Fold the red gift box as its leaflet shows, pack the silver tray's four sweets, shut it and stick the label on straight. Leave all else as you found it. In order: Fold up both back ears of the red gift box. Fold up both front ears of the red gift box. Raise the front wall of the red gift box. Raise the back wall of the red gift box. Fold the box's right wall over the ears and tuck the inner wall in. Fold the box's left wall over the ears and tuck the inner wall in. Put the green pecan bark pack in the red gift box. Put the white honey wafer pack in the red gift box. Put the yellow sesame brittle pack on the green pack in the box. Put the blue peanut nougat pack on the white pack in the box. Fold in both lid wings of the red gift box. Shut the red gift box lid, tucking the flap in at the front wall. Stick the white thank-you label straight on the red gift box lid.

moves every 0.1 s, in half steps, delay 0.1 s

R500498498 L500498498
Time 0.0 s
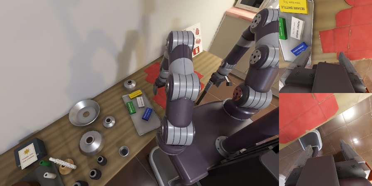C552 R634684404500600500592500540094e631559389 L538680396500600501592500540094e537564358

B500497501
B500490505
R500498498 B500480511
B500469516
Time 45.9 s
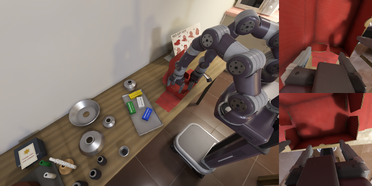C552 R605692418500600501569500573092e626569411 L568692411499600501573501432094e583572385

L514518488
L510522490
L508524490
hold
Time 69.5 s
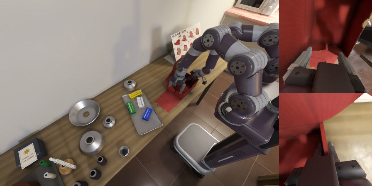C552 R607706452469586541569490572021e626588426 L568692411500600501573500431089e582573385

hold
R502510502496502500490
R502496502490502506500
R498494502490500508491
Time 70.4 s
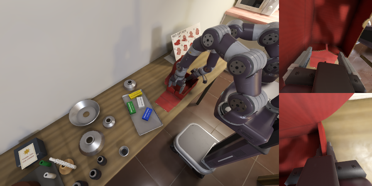C552 R606705452465587536570499571013e629587429 L568692411500600501573501431089e582572385

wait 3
R500508502
R500514502
R500512502
hold
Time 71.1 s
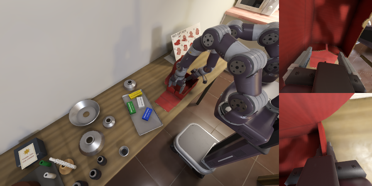C552 R607706452465587535570499571013e629587429 L568692411500600501573501431089e582573385

hold
hold
R500518504506500496506
R502524506510500490500
R502528506512500488506
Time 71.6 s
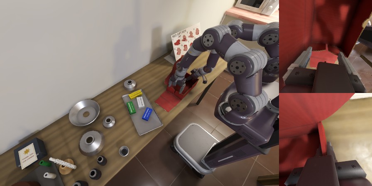C552 R607706452466587537570497571014e628588428 L568692411500600501573501431089e582573385

R502530506512500488500
R502530504510500492506
R502528504508502494506
R502528504506502496506
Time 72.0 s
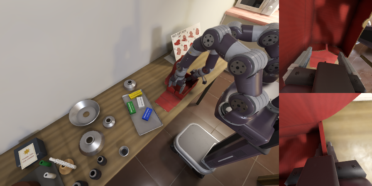C552 R607707452470587540569491572016e627588427 L568692411500600501573501431089e582573385

hold
hold
R498520502496502506492 L494490478496494498460
R496514498488502514500 L485464458498486500460
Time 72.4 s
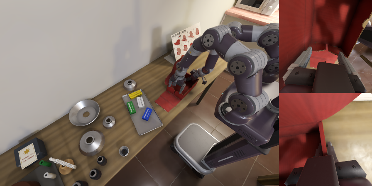C552 R607707452469587539570493571015e627588428 L568692410500600500574500432082e582572384

R496512500490500512494 L467462444500464500460
L457480431498442500467
L449496423498428500500
L445502425498424500500
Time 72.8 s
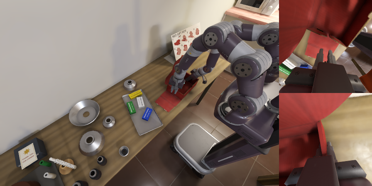C552 R607707452465587534570500571013e629588430 L560687396500600500593500462018e577566375

L445508433498424500500
L447516441498424500500
L447528451498424502500
L447536463498424502500
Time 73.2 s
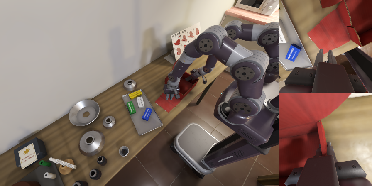C552 R606707452466587534570500571013e629588430 L549690384501600500599499515018e568568367

L448542469498424502500
L448546473500426502500
L456556477500436502500
L464566482498448502500
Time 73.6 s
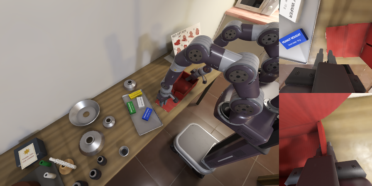C552 R606707452465587534570500571013e629588430 L538700378501600500579499562018e558577365

L480560490498470502500
L492546496
L500530500
L500520500
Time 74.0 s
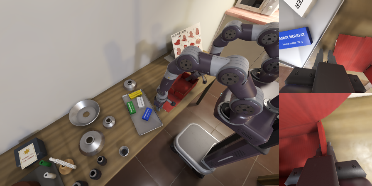C552 R606707452465587534570500571013e629588430 L536710376500600499570500571018e554587365

L500510502
hold
hold
L510504510500498500500
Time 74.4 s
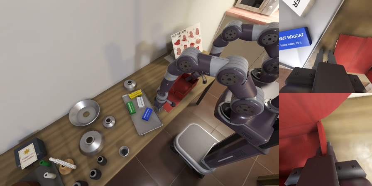C552 R606707452465587534570500571013e629588430 L536710376500600500570500571018e554587365

L518502518
L516500516498498498500
L508498508496500496500
L506494504492500490500
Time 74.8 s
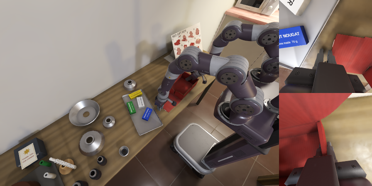C552 R607707452466587535570499571013e629588430 L537710378500600499569501572017e555587367

L506488504488500486500
L506482506484500480500
L506474506480500478500
L510464508482500478500
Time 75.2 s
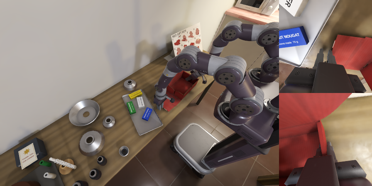C552 R607707452466587535570499571013e629588430 L538707378512598488569501572017e555587369

L512454512484500482500
L520448520488500486500
L526448528492498492500
L532454534
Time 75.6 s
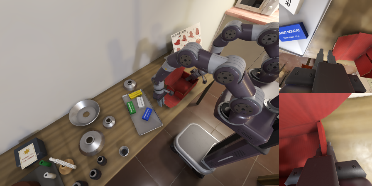C552 R607707452466587535570499571013e629588430 L541697381521595478569501572017e557583372

L537464538
L532482534512500508500
L524502526522500520500
L516518516528500530500
